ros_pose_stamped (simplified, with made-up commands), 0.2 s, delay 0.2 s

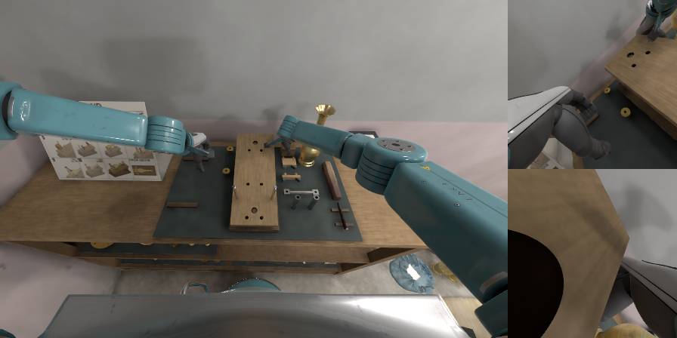R 663 -152 41, 0 -26 -97, 100 -1 0, 20, tips 15 22 124, 15 71 125, 6 44 67. L 499 167 153, 0 0 -100, -100 1 0, 60, tips 15 -9 124, 24 -84 125, 6 -84 125. Base. Head 0 52. Camera 129 0 580, 61 0 -79, 0 -100 0
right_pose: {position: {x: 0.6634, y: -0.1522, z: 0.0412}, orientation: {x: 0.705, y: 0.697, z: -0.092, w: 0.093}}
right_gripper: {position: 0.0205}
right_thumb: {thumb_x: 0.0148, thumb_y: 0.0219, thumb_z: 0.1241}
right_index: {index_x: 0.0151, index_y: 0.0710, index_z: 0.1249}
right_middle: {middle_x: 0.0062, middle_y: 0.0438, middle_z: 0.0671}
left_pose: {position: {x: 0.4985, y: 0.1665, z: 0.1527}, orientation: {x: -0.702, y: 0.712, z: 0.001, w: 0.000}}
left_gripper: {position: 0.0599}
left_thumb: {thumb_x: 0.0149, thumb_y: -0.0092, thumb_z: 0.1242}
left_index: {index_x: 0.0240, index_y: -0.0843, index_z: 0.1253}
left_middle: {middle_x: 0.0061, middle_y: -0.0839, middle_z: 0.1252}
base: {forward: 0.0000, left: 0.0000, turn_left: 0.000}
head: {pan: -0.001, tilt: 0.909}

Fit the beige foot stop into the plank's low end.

right_pose: {position: {x: 0.6352, y: -0.1545, z: 0.0986}, orientation: {x: 0.705, y: 0.697, z: -0.091, w: 0.093}}
right_gripper: {position: 0.0058}
right_thumb: {thumb_x: 0.0161, thumb_y: 0.0413, thumb_z: 0.1193}
right_index: {index_x: 0.0175, index_y: 0.0522, index_z: 0.1200}
right_middle: {middle_x: 0.0061, middle_y: 0.0438, middle_z: 0.0639}
left_pose: {position: {x: 0.4983, y: 0.1664, z: 0.1530}, orientation: {x: -0.702, y: 0.712, z: 0.001, w: 0.000}}
left_gripper: {position: 0.0595}
left_thumb: {thumb_x: 0.0148, thumb_y: -0.0093, thumb_z: 0.1242}
left_index: {index_x: 0.0241, index_y: -0.0845, index_z: 0.1253}
left_middle: {middle_x: 0.0062, middle_y: -0.0837, middle_z: 0.1252}
base: {forward: -0.0001, left: 0.0000, turn_left: 0.000}
